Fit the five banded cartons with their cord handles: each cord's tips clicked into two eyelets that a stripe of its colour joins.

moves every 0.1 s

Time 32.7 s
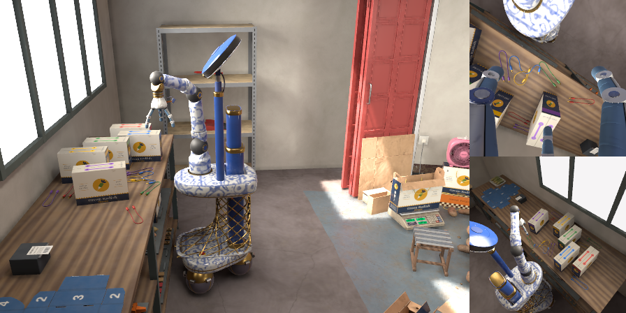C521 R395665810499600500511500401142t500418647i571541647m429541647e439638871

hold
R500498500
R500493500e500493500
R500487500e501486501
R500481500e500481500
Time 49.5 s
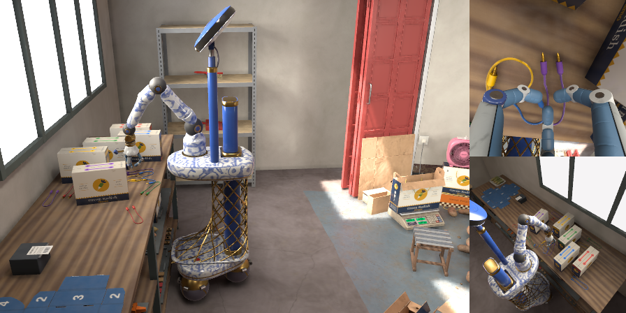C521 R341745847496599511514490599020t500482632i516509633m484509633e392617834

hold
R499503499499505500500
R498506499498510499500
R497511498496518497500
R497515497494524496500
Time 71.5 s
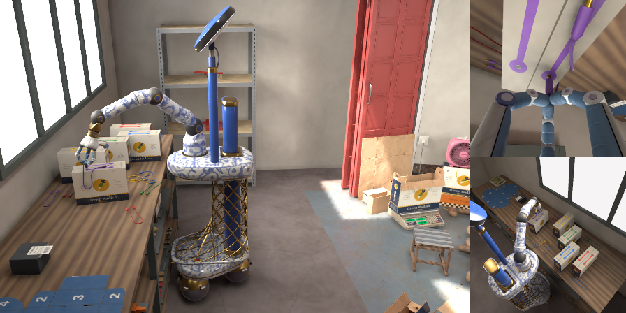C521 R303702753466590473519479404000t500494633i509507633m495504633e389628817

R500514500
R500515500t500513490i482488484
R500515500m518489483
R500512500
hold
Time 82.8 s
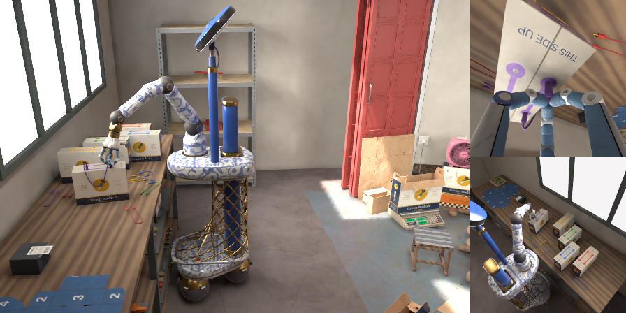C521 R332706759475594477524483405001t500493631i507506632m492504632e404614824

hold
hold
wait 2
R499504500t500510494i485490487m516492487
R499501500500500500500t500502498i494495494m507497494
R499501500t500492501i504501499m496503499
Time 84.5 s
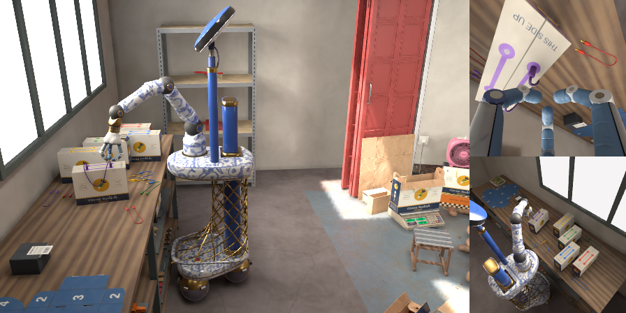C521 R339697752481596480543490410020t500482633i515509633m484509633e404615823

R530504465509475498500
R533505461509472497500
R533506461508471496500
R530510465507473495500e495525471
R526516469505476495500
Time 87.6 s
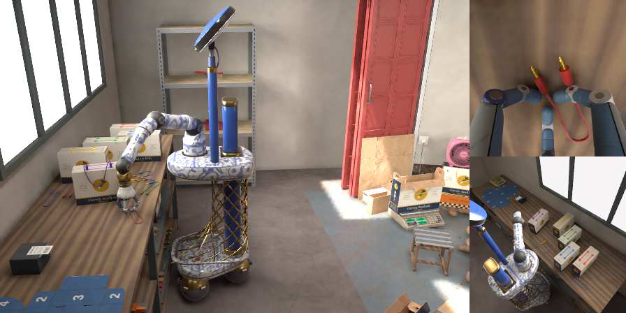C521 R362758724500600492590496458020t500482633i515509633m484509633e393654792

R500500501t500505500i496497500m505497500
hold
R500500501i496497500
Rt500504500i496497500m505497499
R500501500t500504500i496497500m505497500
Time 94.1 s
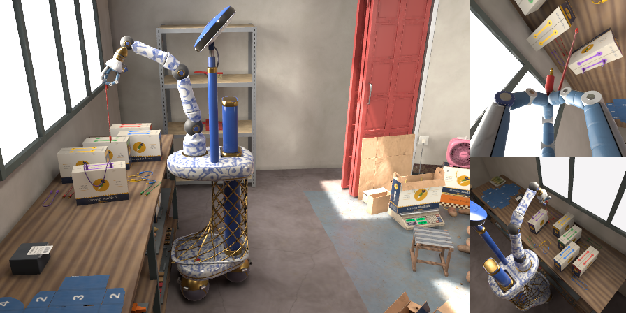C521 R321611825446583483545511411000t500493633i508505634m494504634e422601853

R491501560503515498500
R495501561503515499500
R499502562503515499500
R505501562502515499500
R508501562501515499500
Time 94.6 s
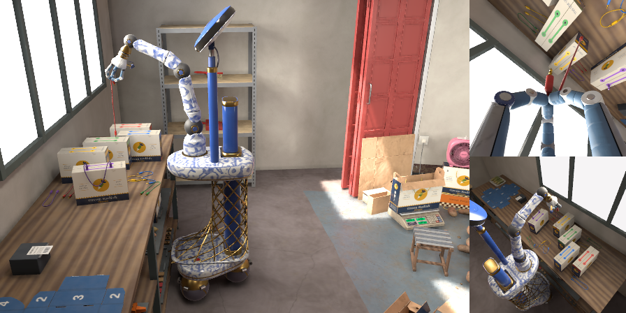C521 R320612860446584501519513403000t500493633i508505634m494504634e424601857

R509501562502515500500
R509502563502516500500
R510501563502516501500
R510501562502515502500
R510501562502515502500
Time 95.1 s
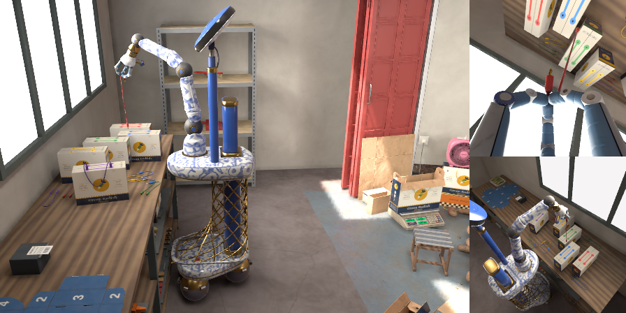C521 R326612895447583518490515402000t500493633i508505634m494503634e427601861

R509501562502515502500
R509501563502515503500
R509502562502515504500
R509501559502514504500
R508501554502513504500
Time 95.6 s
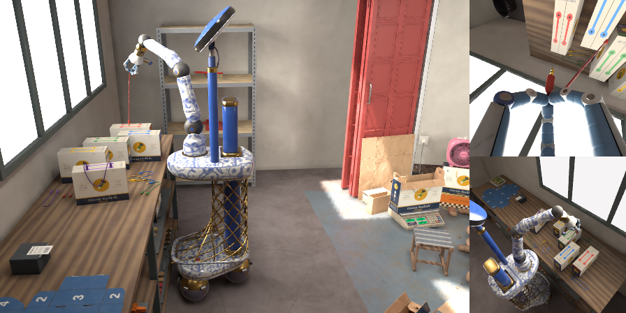C521 R332613929450579534463516408000t500493633i508505634m494503634e422601864

R506501547502511504500
R505501540502509504500
R505500532501508503500e488503504
R504500525501506502500
R502500517501504502500
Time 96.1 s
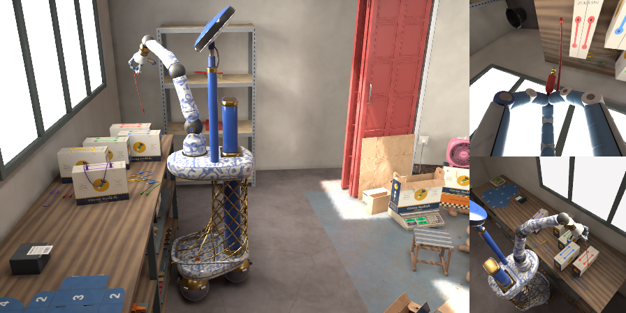C521 R335614948451576543450515415000t500493633i508505634m494503634e416603868

R502500511501503502500
R501500505
hold
hold
R500499500
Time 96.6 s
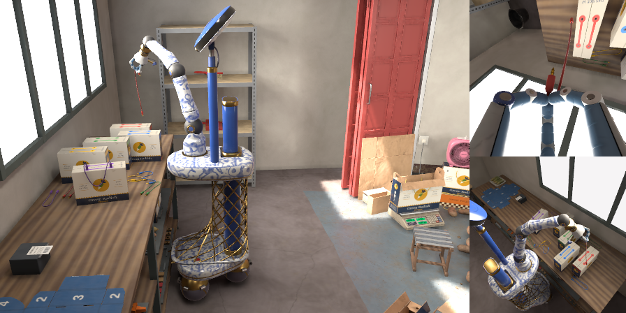C521 R336614950451575544448515416000t500493633i508505634m494503634e415603869

hold
hold
hold
hold
hold
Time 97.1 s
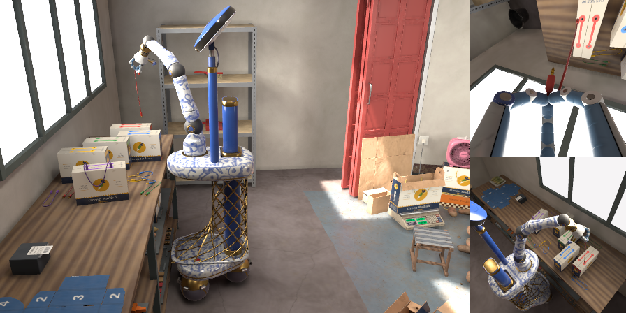C521 R336613950451575544448515416000t500493633i508505634m494503634e415603869

hold
hold
hold
hold
hold
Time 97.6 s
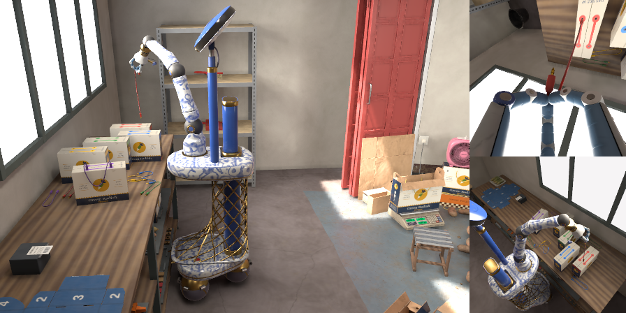C521 R336613950451575544448515416000t500493633i508505634m494503634e415603869

hold
hold
hold
hold
hold
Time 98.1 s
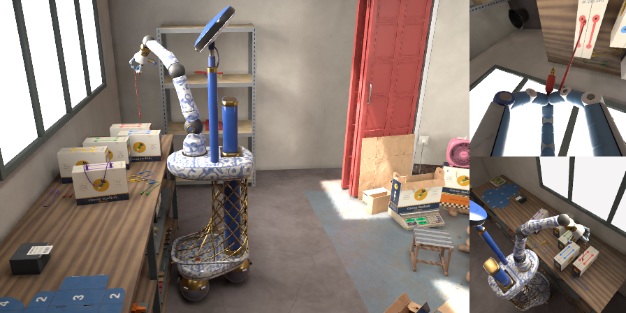C521 R336613950451575544448515416000t500493633i508505634m494503634e415603869

hold
hold
hold
hold
hold
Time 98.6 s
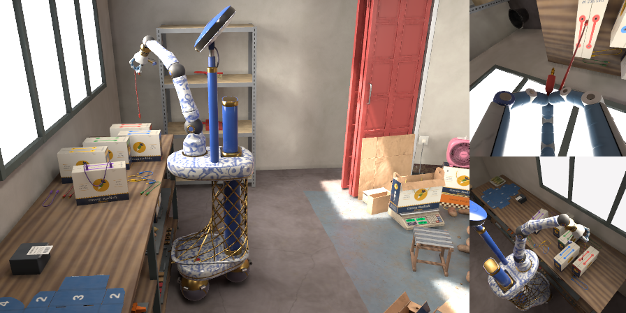C521 R336613950451575544448515416000t500493633i508505634m494503634e415603869

hold
hold
hold
hold
hold
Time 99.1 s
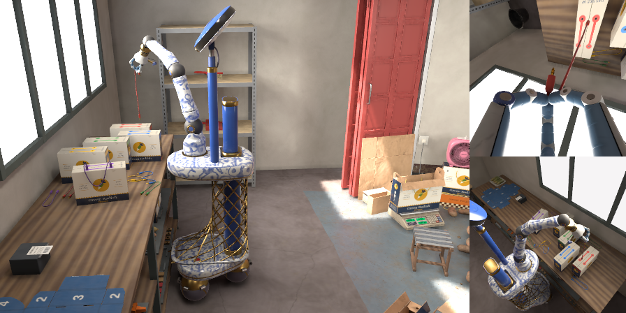C521 R336613950451575544448515416000t500493633i508505634m494503634e415603869

hold
hold
hold
hold
hold
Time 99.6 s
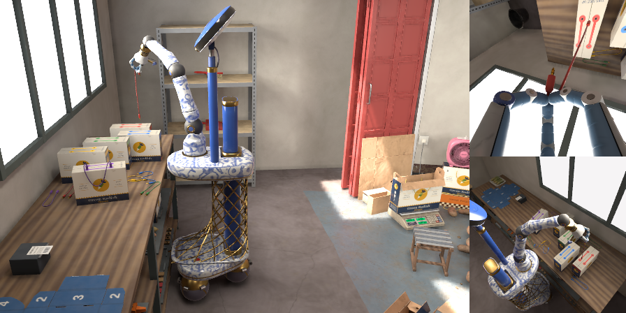C521 R336613950451575544448515416000t500493633i508505634m494503634e415603869

hold
hold
hold
R498502500
R495506499500499499500
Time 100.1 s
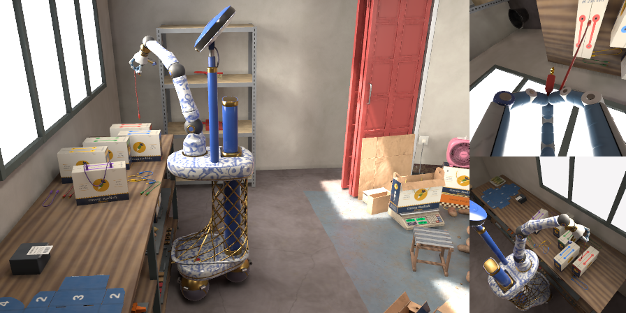C521 R335614950451575544448515416000t500493633i508505634m494503634e415603869

R491511499499498498500
R487515498499498498500
R483520498499498498500
R480524497498497498500
R478528497498496497500
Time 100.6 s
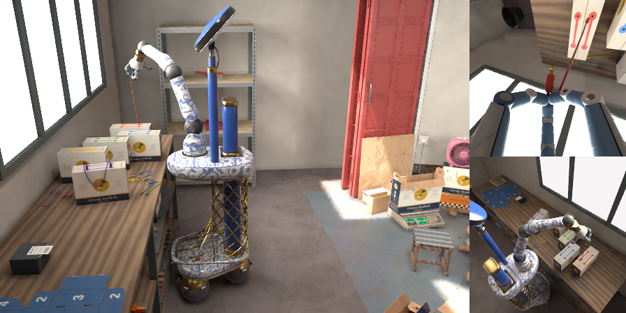C521 R326625949452578540453515413000t500493633i508505634m494503634e410605870

R478530496498496496500
R479533494497496495500
R481537493496496494500
R483541491494496493500
R485544489493496491500
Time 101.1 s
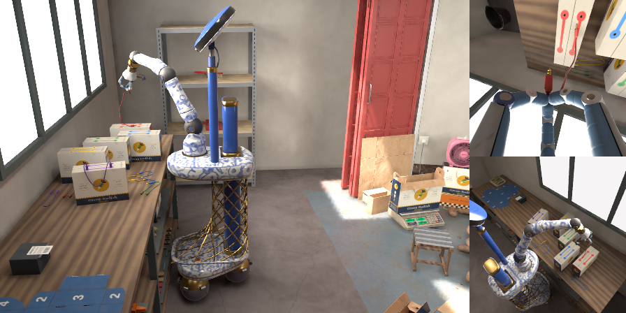C521 R316646945459587529461513409000t500493633i508505634m494503634e401609872

R486546487493496491500
R487546484492495492500
R488544481491494494500
R488543482490494495500
R486540486489496498500
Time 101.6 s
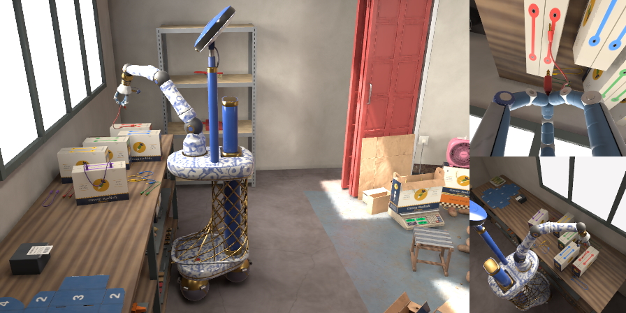C521 R309671935469594511472501404000t500493633i508505634m494503634e391615875

R484538491490498500500e484514509
R484534499490500502500e483517512
R483530506491502504500
R485525511493503504500
R488518513494504504500
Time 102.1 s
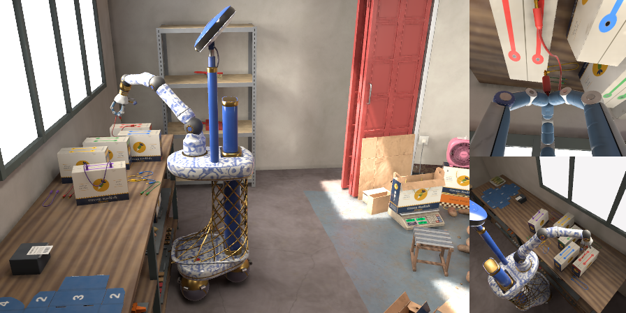C521 R300688937465593496470485406000t500493633i508505634m494503634e383624883

R491512510496503503500
R494507506498502502500
R497503502
hold
R500500500500500501500
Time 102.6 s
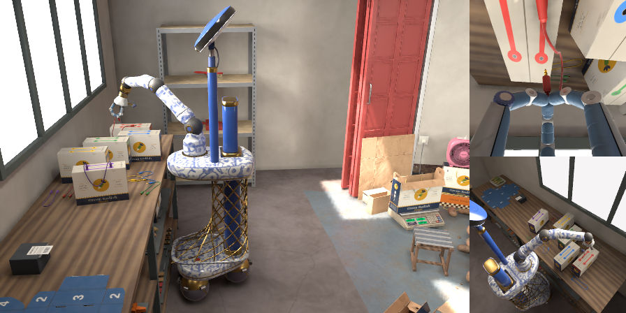C521 R297691939462592494468481407000t500493633i508505634m494503634e381628887

hold
hold
hold
hold
hold
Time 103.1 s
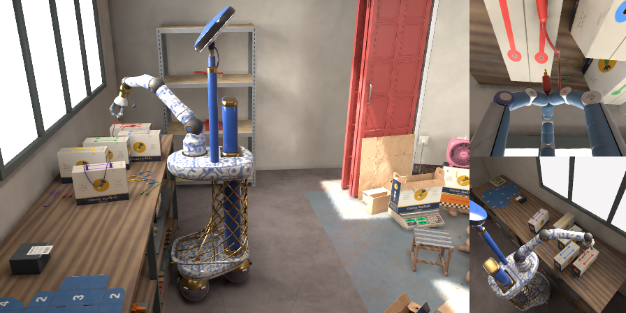C521 R297691939461592494468481407000t500493633i508505634m494503634e381628887

hold
hold
hold
hold
hold
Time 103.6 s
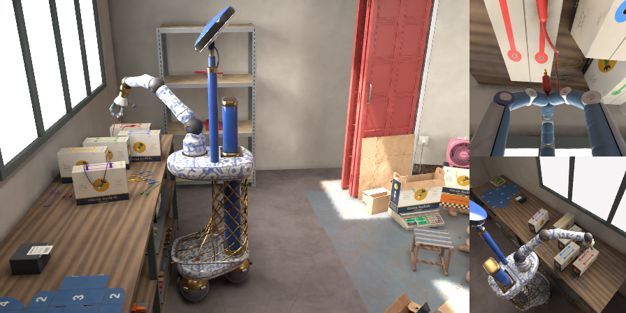C521 R297691939461592494468481407000t500493633i508505634m494503634e381628887

hold
hold
hold
hold
hold
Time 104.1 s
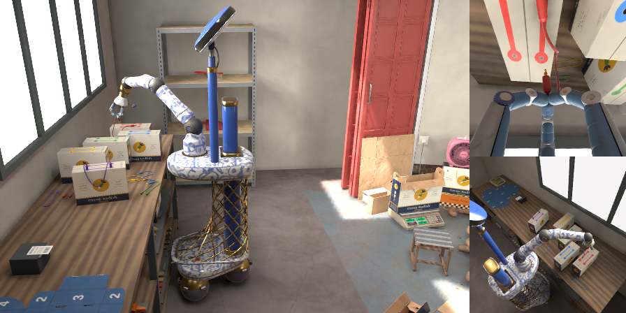C521 R297691939461592494468481407000t500493633i508505634m494503634e381628887

hold
hold
hold
hold
hold
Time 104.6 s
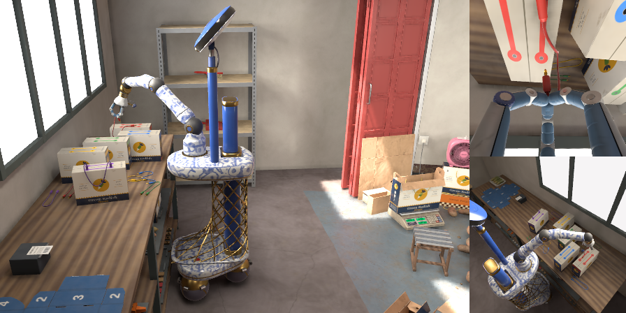C521 R297691939461592494468481407000t500493633i508505634m494503634e381628887

hold
hold
R501502501
R502506503
R502511504
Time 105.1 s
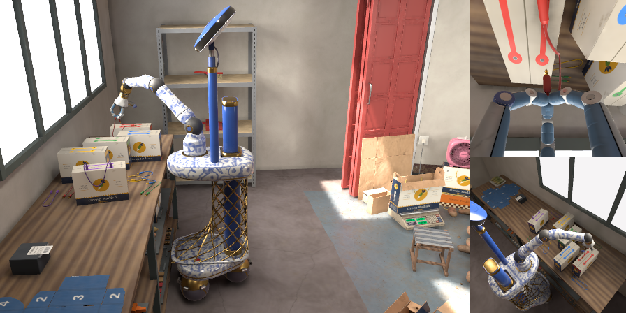C521 R298693940461592494468481407000t500493633i508505634m494503634e381628887

R503514505
R502513504
R500509503
R498507501
R496505500
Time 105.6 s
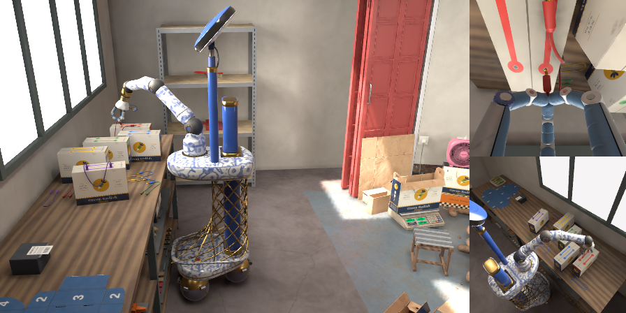C521 R298699941461592494468481407000t500493633i508505634m494503634e380629889

R496504499
hold
R501501500
R503500502
R505501503
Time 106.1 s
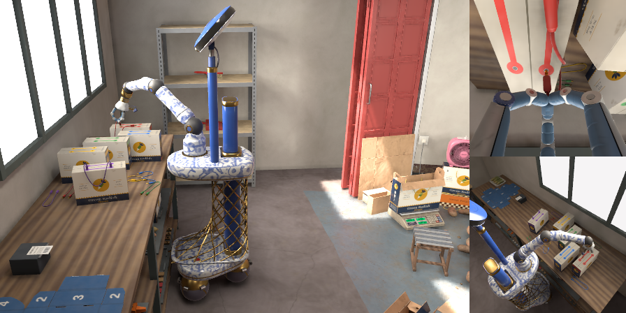C521 R298700942461592494468481407000t500493633i508505634m494503634e380630889

R506501503
R505501502
R504501502
hold
hold
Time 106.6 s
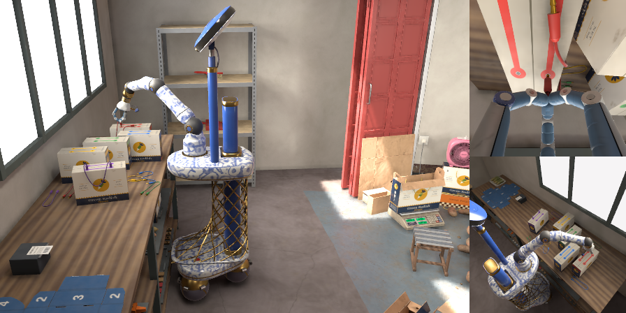C521 R300700943461592494468481407000t500493633i508505634m494503634e381629889

hold
hold
R500503500t500509494i486492489m514492488
R500505500t500513490i481489483m519489482
R500509500
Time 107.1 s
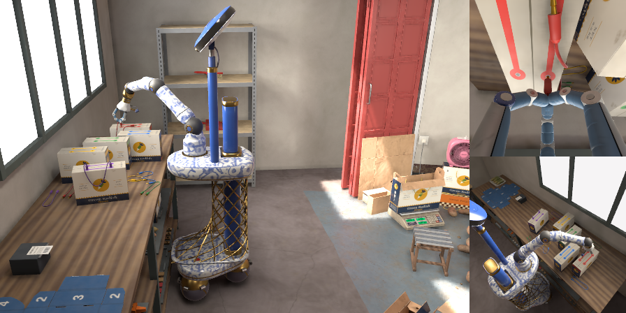C521 R300702943461592494468481407000t500494632i508504633m494503634e381629889

R500512500
R500513500m519490482
R500515500
R500514500
R500515500
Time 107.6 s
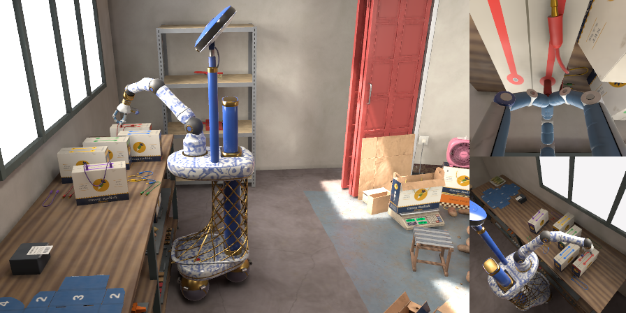C521 R300704943461592495468481407000t500494631i508504633m494503633e381630889

hold
hold
hold
hold
hold
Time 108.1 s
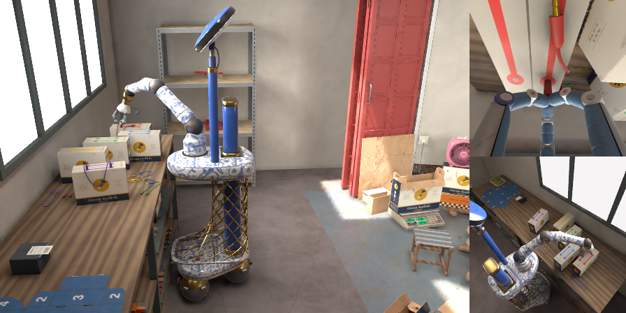C521 R300704943461592495468481407000t500494631i508505632m493503633e380630889

R500507500t500509493i483490486m517491485
R500501500500500500500t500501497i493496493m507496493
R500500500t500491501i504502499m495503499
R501500500t500488502i507505500m491506500
R501498500t500488502i508506501m489507501
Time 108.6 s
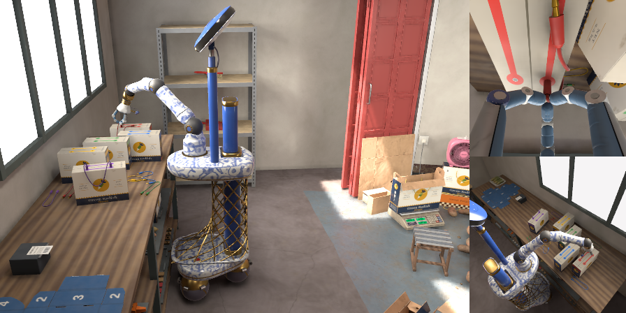C521 R300704942461592495468481407012t500485632i512507632m489506632e381629889

R500495500t500491502m493505501
R500489500t500497500i502501500m497502500
R501484501t500501500
R504482501501498498500
R508483500501495496500t500502500
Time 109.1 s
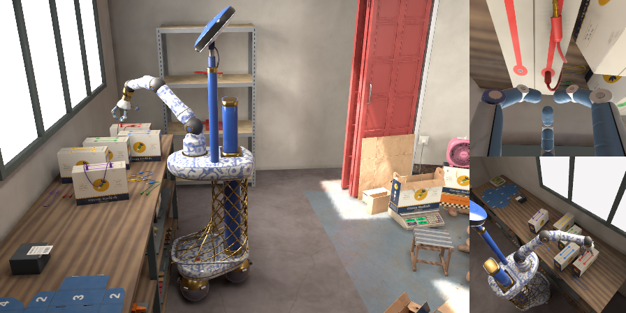C521 R301697943463593495470483406021t500481633i516509632m484509632e382628889

R513492500502491493500
R519501501503487490500
R522505501503485488500
R521505501503486489500e495505500
R516504501502489492500
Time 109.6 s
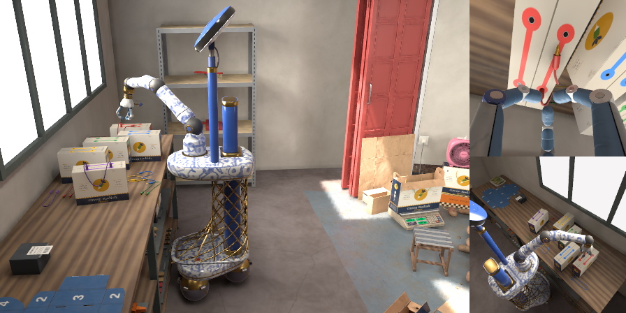C521 R312698943482598493490491401020t500482633i516509632m484509632e381629889

R511502500501493494500
hold
hold
hold
R501506499500501500500
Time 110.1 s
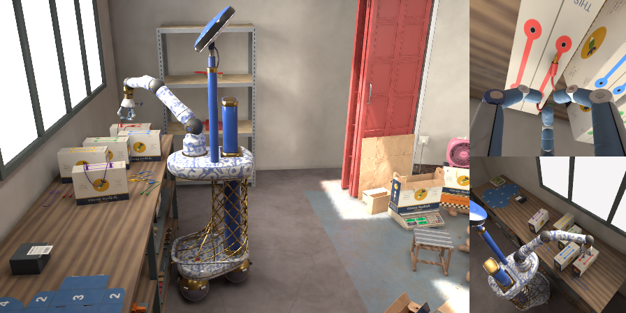C521 R314698943486599493494492400020t500482633i516509632m484509632e381630890

R501511498500503500500
R501518496500505500500
R501523496500506500500
R501521497500505500500
R501516498500503500500
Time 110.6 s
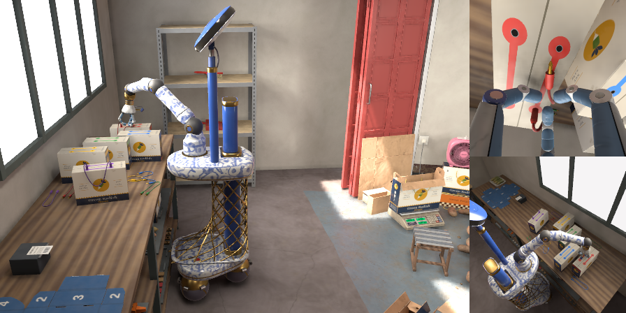C521 R315708941485599494486492401020t500482633i516509632m484509632e380629888

R501511499
R500506499
hold
hold
Rt500504500i496498500m504498500
hold
